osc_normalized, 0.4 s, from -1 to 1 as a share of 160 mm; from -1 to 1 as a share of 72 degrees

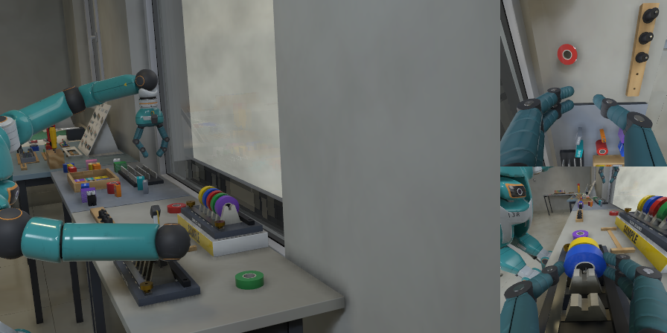R 518 -289 68, -22 92 -31, 97 24 1, 53, tips 0 -35 145, 12 35 146, -12 36 147. L 539 330 192, -1 1 -100, -99 -16 0, 28, tips 0 23 145, 12 -22 147, -12 -22 147. Base. Camera 560 -1620 487, 15 97 -18, 99 -16 -6

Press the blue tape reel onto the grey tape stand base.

[-0.006, 0.000, -0.058, 0.000, 0.000, 0.000, 0.40, 0.000, 0.000, 0.000, 0.000, 0.000, 0.000, 0.000, 0.000, 0.000, 0.000, 0.000, 0.000, 0.000, 0.000, 0.000, 0.57, 0.000, 0.000, 0.000, 0.000, 0.000, 0.000, 0.000, 0.000, 0.000, 0.000, 0.000, 0.000]
